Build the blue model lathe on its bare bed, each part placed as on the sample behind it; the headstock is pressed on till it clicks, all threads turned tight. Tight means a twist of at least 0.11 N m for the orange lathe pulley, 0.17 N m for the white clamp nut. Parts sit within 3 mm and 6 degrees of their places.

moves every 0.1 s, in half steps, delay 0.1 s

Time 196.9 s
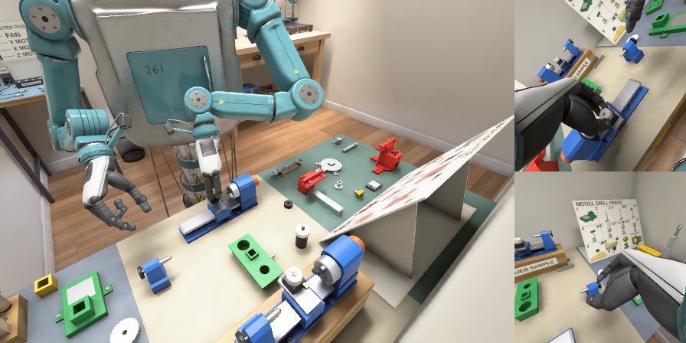C537 R436589333563576486478500402020t516523625i515572625m507544574e359581407 L467604368500600500473500596016t515467624i524435625m506438625e531560412

L502502500500590500500
L502502502502600500500t501487496i499508498m500505498e579428511
L502500502502602500500t501486496
L500500502502600502500
L499502504502598502500e534414475
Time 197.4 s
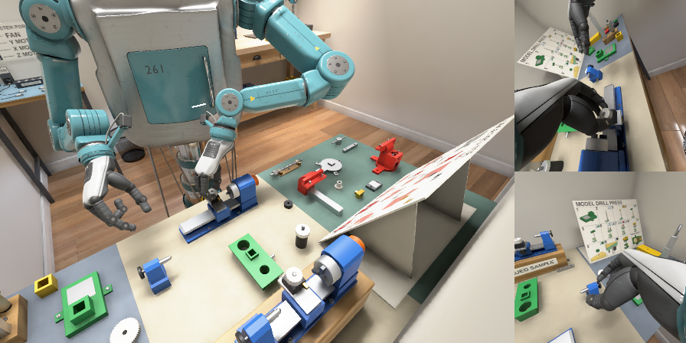C537 R436589333563576486478500402020t516523625i515572625m507544574e359581407 L468604368501600500556499583015t515466624i524435625m506438625e549543413

L499502504502592502500m500506498
L499502504502584500500
L499500504502572500500t501494498i499505499m500504499
L502500502502560500500t501500500i500499500m500501500
L502500502502542500500t501501500m500499500
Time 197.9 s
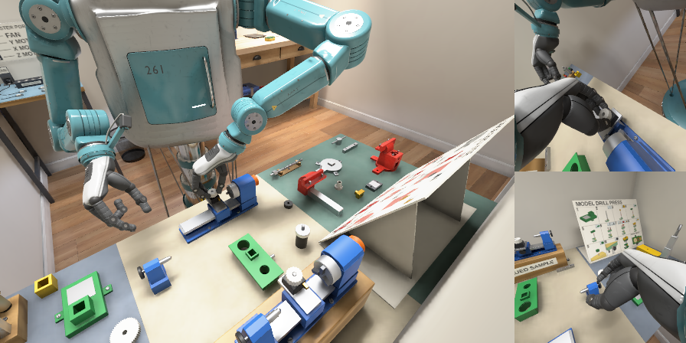C537 R436589333563576486478500402020t516523625i515572625m507544574e359581407 L468604368500600499596500527017t513467624i524434626m506436626e548521401

Lt501502500i500498500m500498500
L499502504502496498500t500500499i500501500m500500499
L499502504502472498500t500501500i500499500m500500499
L497502505502452500500t500503500i500497500m500498499e521544533
L497502505500434500500i500498500
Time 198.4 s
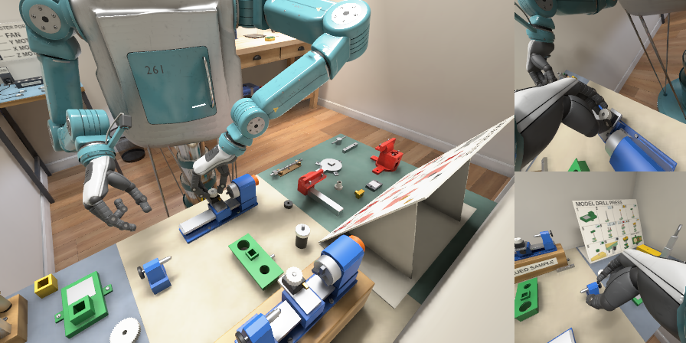C537 R436589333563576486478500402020t516523625i515572625m507544574e359581407 L467604369500600501593500536022t514470624i524432626m506434625e549523402

L502502500498422498500i500500499m500498500
L501498496498412498500i500501500
L501498496498404500500
L498500498498398500500
L498500500498396500500t501502500m500501500
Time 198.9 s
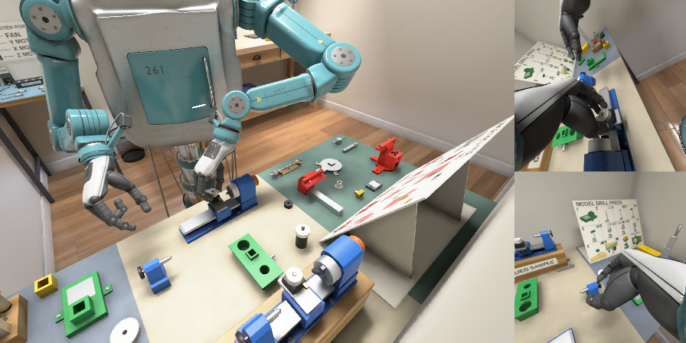C537 R436589333563576486478500402020t516523625i515572625m507544574e359581407 L468604368501600501540499592024t514471624i524432626m506432625e547547413

L498500500498396500500t501502501e426574492
L498500500500400500500t501500501i499503500
L498500500500416498500t501497501i499506500m500504501
L498500502500438498500t501496500
L498500502500466498500m500505500
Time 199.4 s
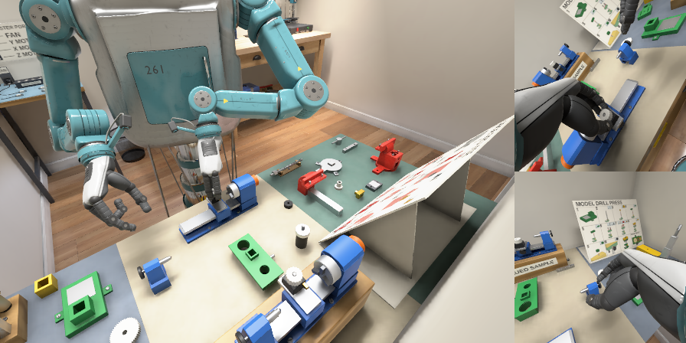C537 R436589333563576486478500402020t516523625i515572625m507544574e359581407 L467604368499600500460499591019t515470625i524436626m506436626e529562412

Lt500495499i500503499m500501499
L500502500500516498500t501491497i499505498m500502498
L500502500500540498500t501490497i499505498e539474498
L500500500500568500500t501490497i499507498m500504498
L502500500500588500500t501490497i499508498e582438510
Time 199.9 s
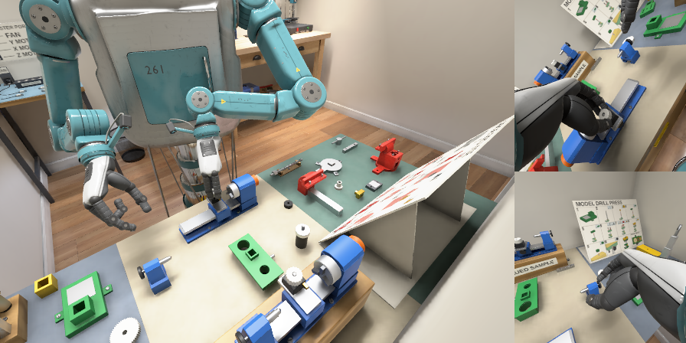C537 R436589333563576486478500402020t516523625i515572625m507544574e359581407 L467604368501600501483500598017t515468624i524436625m506437624e534559412

L502500500500600502500t501488497i499509498m500505499
L500500500502602502500t501487496
L500500502502602502500t501486496i499510497m500505498e556420496
L502500502502602500500
L502500502502594502500i498509497
